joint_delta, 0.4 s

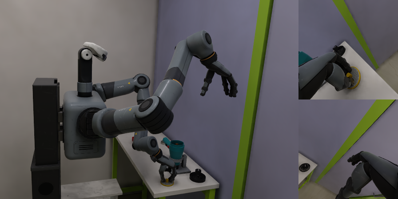R joints 90 85 -42 106 92 -98 44, 540 -276 524, 0 0 -100, 100 0 0, 96, tips 17 -13 122, 29 106 123, 6 107 125, -18 107 121. L joints 107 27 -128 120 37 -58 140, 462 -40 23, 1 0 -100, -100 4 -1, 19, tips 17 -29 123, 25 -64 124, 6 -64 124, -13 -41 62. Torso joints 614. Base. Camera -50 -1192 717, 31 92 -22, 95 -31 6

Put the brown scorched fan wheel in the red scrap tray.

R500500500501500500500500t500500500 L519517510518517499487501t500500500i500500500m500500500r500501503 B500500500
